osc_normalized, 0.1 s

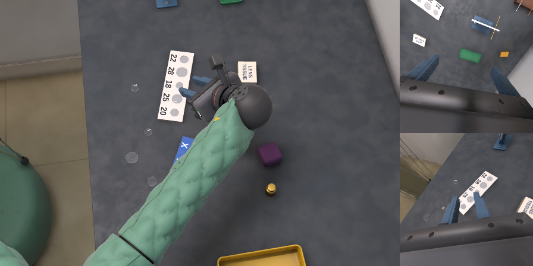R 772 -148 132, -40 68 -61, 86 50 0, 31. L 872 163 297, 0 0 -100, 0 100 0, 110. Camera 642 -751 1207, 10 41 -91, 97 -24 0

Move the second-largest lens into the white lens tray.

done
